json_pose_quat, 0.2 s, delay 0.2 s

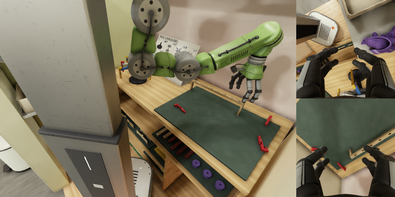R 184 -619 179, 1 -1 -100, 98 22 1, 92, tips 18 -54 147, 18 54 146, -18 53 147, -18 -54 147. L 337 170 157, 2 -5 -100, 91 41 0, 39, tips 18 27 147, 18 -27 146, -18 -27 147, -18 27 146. Base. Camera -433 -276 558, 79 12 -60, 16 -99 0
{"right": {"position": [0.184, -0.619, 0.179], "rotation": [0.009, 0.626, 0.780, -0.001], "gripper": 0.092, "thumb": [0.018, -0.054, 0.147], "index": [0.018, 0.054, 0.146], "middle": [-0.018, 0.053, 0.147], "ring": [-0.018, -0.054, 0.147]}, "left": {"position": [0.337, 0.170, 0.157], "rotation": [0.024, 0.544, 0.839, -0.014], "gripper": 0.039, "thumb": [0.018, 0.027, 0.147], "index": [0.018, -0.027, 0.146], "middle": [-0.018, -0.027, 0.147], "ring": [-0.018, 0.027, 0.146]}, "base": [0.000, 0.000, 0.000]}

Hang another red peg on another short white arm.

{"right": {"position": [0.081, -0.676, 0.163], "rotation": [0.003, 0.773, 0.635, -0.003], "index": [0.018, 0.055, 0.147], "middle": [-0.018, 0.054, 0.147]}, "left": {"position": [0.337, 0.169, 0.158], "rotation": [0.023, 0.543, 0.839, -0.014], "thumb": [0.018, 0.028, 0.146]}}
